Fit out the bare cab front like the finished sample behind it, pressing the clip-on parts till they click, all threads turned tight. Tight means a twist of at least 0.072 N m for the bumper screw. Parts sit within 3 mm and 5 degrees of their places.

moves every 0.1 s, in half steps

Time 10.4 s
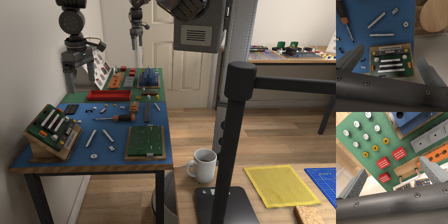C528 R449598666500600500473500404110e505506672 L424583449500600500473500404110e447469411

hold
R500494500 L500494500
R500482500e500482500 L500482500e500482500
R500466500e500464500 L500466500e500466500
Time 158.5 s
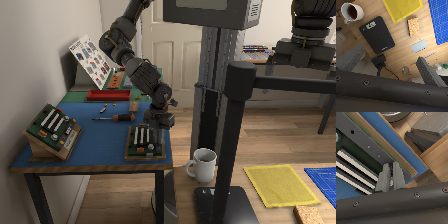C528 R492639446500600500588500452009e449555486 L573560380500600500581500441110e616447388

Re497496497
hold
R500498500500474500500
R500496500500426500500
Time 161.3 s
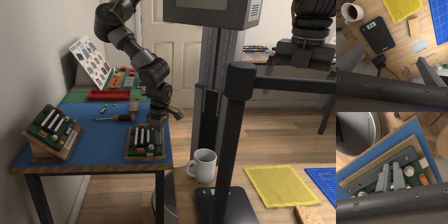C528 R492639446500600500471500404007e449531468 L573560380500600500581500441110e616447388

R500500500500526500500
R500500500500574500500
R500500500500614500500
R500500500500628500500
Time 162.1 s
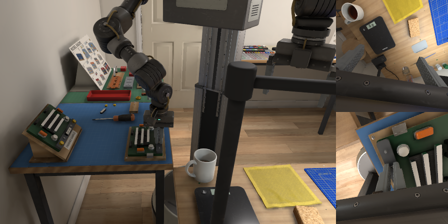C528 R492639446500600500401500516007e446543477 L573560380500600500581500441110e616447388

R501500502500628500500
R501500502500630498500
R501500502500628498500e505528522
R502500500500630500500e503516511
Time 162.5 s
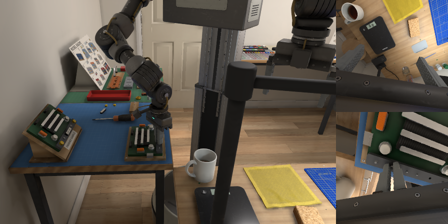C528 R492639446500600500451500587007e447550482 L573560379500600500581500441110e616447388

R502500500500628500500e504504501
R502500500500630500500e501498496
R502500500500630498500e500500500
R502500500500628498500e500502502
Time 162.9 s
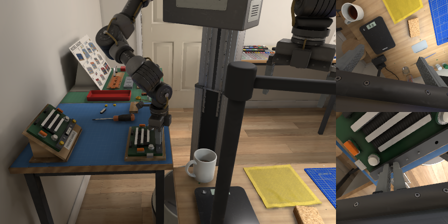C528 R492639446500600500537500593007e447551482 L573560380500600500581500441110e616447388

R502500500500630500500e500500500
R502500500500630500500e501496496
R502500500500630500500e500500500
R502500500500630500500e500502502
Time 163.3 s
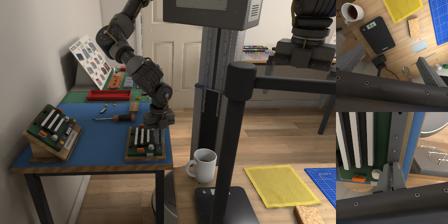C528 R492639446499600500591500540007e447551482 L573560380500600500581500441110e616447388

R500500500500630500500e500502502
R500500500500630500500e500506506
R500500500500604500500
R500500500500556500500
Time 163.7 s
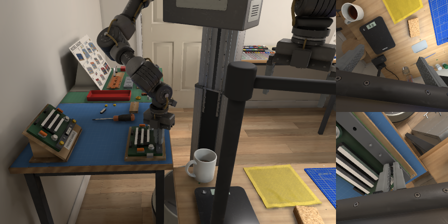C528 R492639446500600500589501454007e448552483 L573560380500600500581500441110e616447388

hold
hold
hold
R500500500498500500510
R500500500498500500507
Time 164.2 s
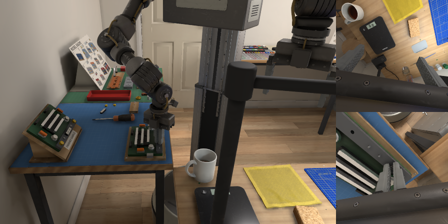C528 R492639446500600500587501451007e448553484 L573560380500600500581500441110e616447388

hold
hold
hold
hold
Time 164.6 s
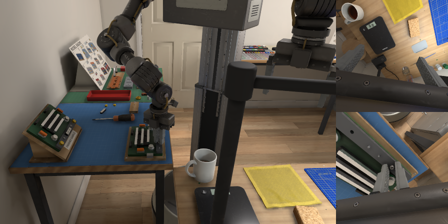C528 R492639446500600500587500451014e448553484 L573560380500600500581500441110e616447388

R500500502500472500500
R500500500500424500500
R500500500500388500500
R500500500500374500500e493462469
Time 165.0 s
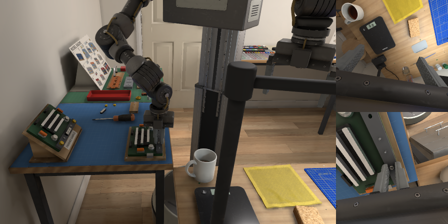C528 R492639446500600500600500504014e447550482 L573560380500600500581500441110e616447388

R500500500500372500500
R500498500500370500500
R500498500500370500500
R500498500500372500500e504460468
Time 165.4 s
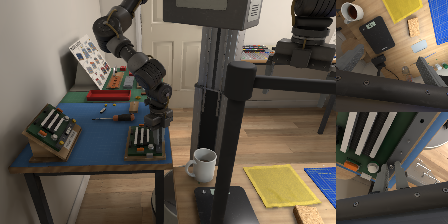C528 R492639446500600500568500573014e446543476 L573560380500600500581500441110e616447388

R500500500500372500500
R500500500500370500500
R500500500500370500500
R500498500500372500500
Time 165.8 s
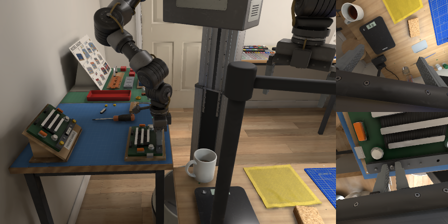C528 R492639446500600500475500597014e447535470 L573560380500600500581500441110e616447388

R500498500500370500500e509472480
R500500502500370500500e504486491
R500500502500372500500e500498498
R500500500500370500500e500502502
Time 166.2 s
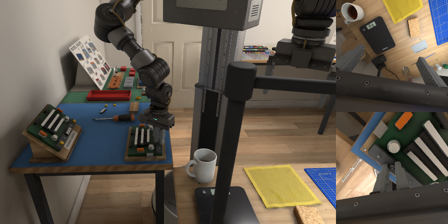C528 R492639446500600500409500541014e449531468 L573560380500600500581500441110e616447388

R500500500498370500500e498502501
R500500500500370500500e500502502
R500500502500372500500e500502502
R500500500500372500500e500500500
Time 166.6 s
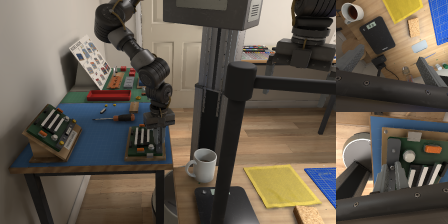C528 R492639446500600500411500455014e449532468 L573560380500600500581500441110e616447388

R500500502500372500500e498500501
R500500500500370500500e500498498
R500498500500396500486e500496498
R500500500500444500500
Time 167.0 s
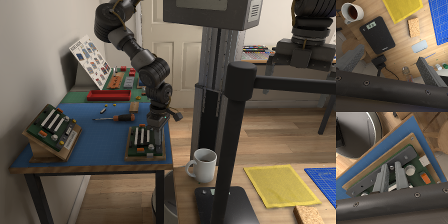C528 R492639446500600500468500405014e449531467 L573560380500600500581500441110e616447388

hold
R500500500500498500500
hold
hold
R500500500500528500500
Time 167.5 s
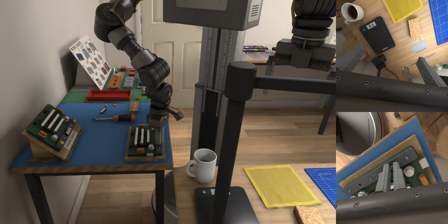C528 R492639446500600500470500405008e449531467 L573560380500600500581500441110e616447388

R500500500500574500500
R500500500500612500500
R500500500500628500500
R500500500498630500500
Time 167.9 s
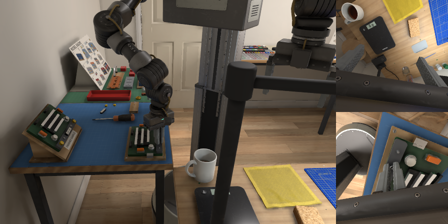C528 R492639446500600500413500451008e447537472 L573560379500600500581500441110e616447388

R500500502498630500500
R501500502500630500500
R501500502500630500500
R501500502500630500500
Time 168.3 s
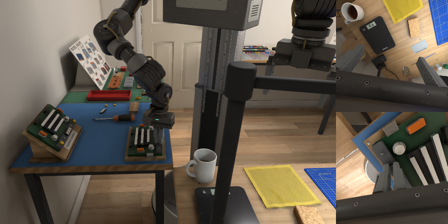C528 R492639446500600500404500527008e446545478 L573560379500600500581500441110e616447388

R501500502500630498500
R501500502500628498500e504528524
R501500502500628500500e503516513
R501500502500628500500e501504502
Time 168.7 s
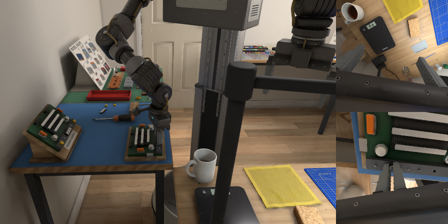C528 R492639446500600500471500596008e447551483 L573560380500600500581500441110e616447388

R502500500500630500500e502502500
R502500500500628500500e501504502
R502500500500630500500e502502500
R502500500500630500500e499498498
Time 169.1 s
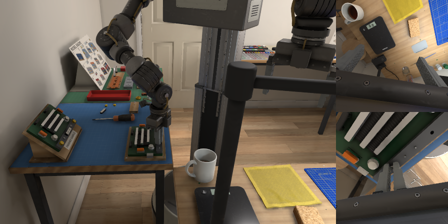C528 R492639446500600500557500582008e447551483 L573560380500600500581500441110e616447388

R502500500500630500500e500498500
R502500500500628500500e501502502
R502500500500630500500e500500502
R502500500500630500500
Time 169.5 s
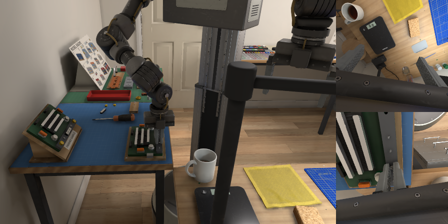C528 R492639446500600500600500507008e448551483 L573560380500600500581500441110e616447388

R500500500500630500500e506522518
R500500500500602500500
R500500500498554500500
hold
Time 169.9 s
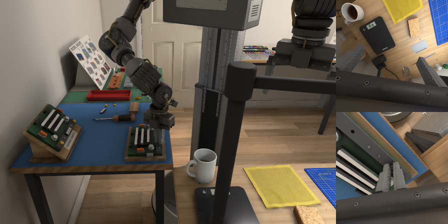C528 R492639446500600500588500452008e449555486 L573560380500600500581500441110e616447388

R500500500500502500500
hold
hold
R500500500500500500510
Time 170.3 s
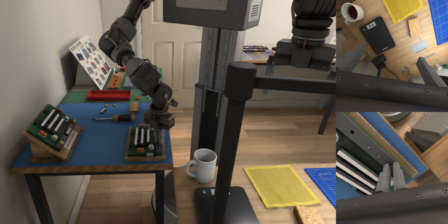C528 R492639446500600500587500452008e449555486 L573560380500600500581500441110e616447388

R500500500500500500507
hold
hold
R500500500500492500500
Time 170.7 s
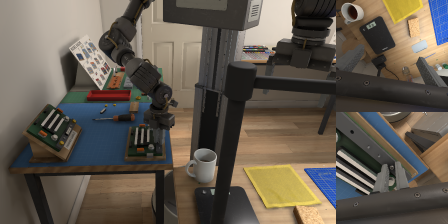C528 R492639446500600500588500452015e449555486 L573560380500600500581500441110e616447388

R500500500500450500500
R500500500500404500500
R500500500500376500500e488466474
R500500500500372500500
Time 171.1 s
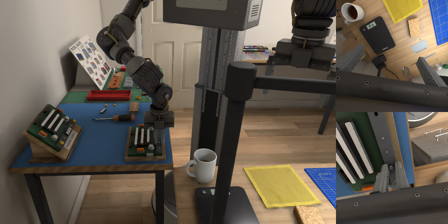C528 R492640446500600500599500515015e448551483 L573560380500600500581500441110e616447388

R500498500500370500500
R500498500500372500500
R500498500500372500500e495460470
R500500500500370500500
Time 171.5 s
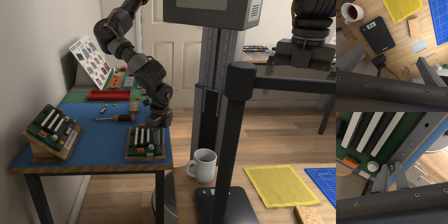C528 R492639446500600500551501586015e446544477 L573560380500600500581500441110e616447388

R500500500500370500500
R500500502500370500500
R500498500500372500500e508458469
R500498500500370500500
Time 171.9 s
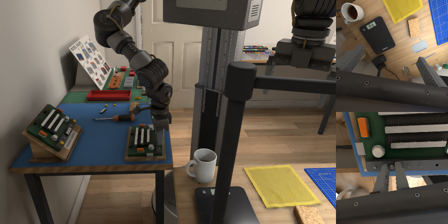C528 R492640446500600500475500597015e447536471 L573560380500600500581500441110e616447388

R498500500500370500500
R500500502500372500500e505482487
R500498500500370500500e501494496
R502500500500370500500e500502502
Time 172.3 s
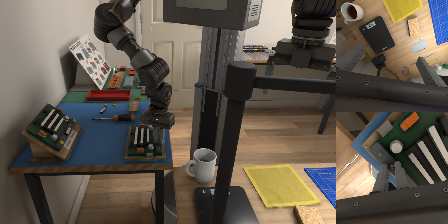C528 R492639446500600500405500531015e449532468 L573560380500600500581500441110e616447388

R500500500500372500500e500502502
R500500500500370500500e500500500
R500500500500370500500e500498498
R500500500500370500500e500498498
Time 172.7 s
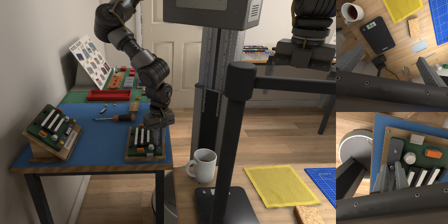C528 R492639446500600500411500454015e449532468 L573560380500600500581500441110e616447388

R500500500500370500500e500500500
R500500502500378500486e500502502
R500500502500422500500
R500500502500468500500
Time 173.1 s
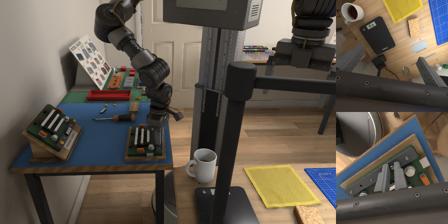C528 R492640446500600500470500405009e449532468 L573560380500600500581500441110e616447388

hold
R500500500500508500500
R500500500500550500500
R500500500500596500500
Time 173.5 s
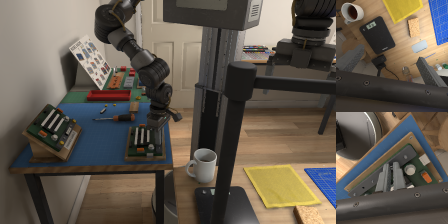C528 R492639446500600500452500412008e449532468 L573560380500600500581500441110e616447388

R500500500500622500500
R500500500500630500500
R500500500500630500500
R500500502498630500500
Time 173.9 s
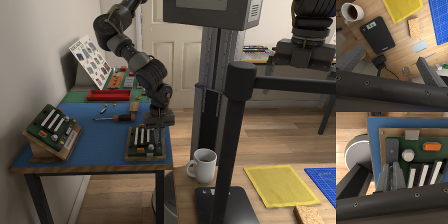C528 R492639446500600500402500482007e447540474 L573560380500600500581500441110e616447388

R501500502498630500500
R501500502500630500500
R501500502500632498500
R501500502500630498500
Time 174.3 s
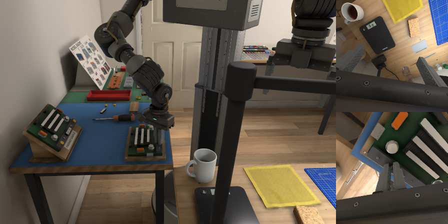C528 R492639446500600500425500566007e446548480 L573560379500600500581500441110e616447388

R501500502500628500500e506522516
R501500502500628500500e504510507
R502500500500630500500e503504503
R502500500500632498500e502502500
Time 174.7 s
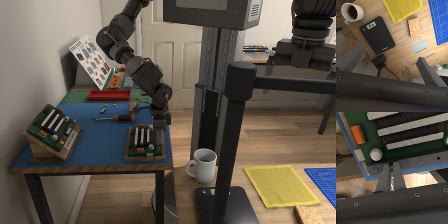C528 R492639446499600500504500600007e447551483 L573560380500600500581500441110e616447388

R502500500500630498500e499498496
R502500500500628498500e500500498
R502500500500628500500e501502502
R502500500500632500500e502500500
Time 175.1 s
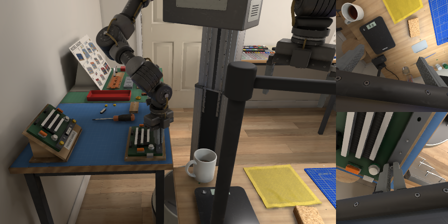C528 R492639446500600500580500560007e447551483 L573560380500600500581500441110e616447388

R502500500500630500500e499498498
R500500500500632500500e500500500
R500500500500630500500e501504502
R500500500500620500500
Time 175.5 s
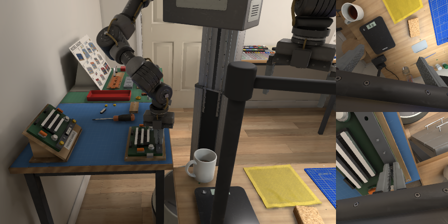C528 R492640446500600500599500485007e448551483 L573560380500600500581500441110e616447388

R500500500500580500500
hold
hold
hold
R500500500500500500510
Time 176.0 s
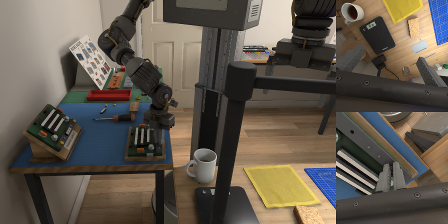C528 R492640446500600500588500452007e448553484 L573560380500600500581500441110e616447388

R500500500500500500507
hold
hold
R500500500500492500500
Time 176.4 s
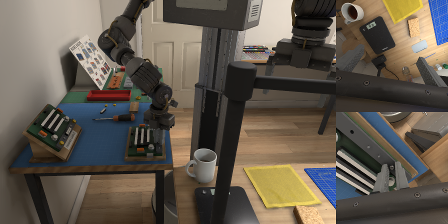C528 R492640446500600500588500452014e448553484 L573560380500600500581500441110e616447388

R500500500500450500500e493484488
R500500500498404500500
R500500500500378500500
R500500502500374500500e493462471
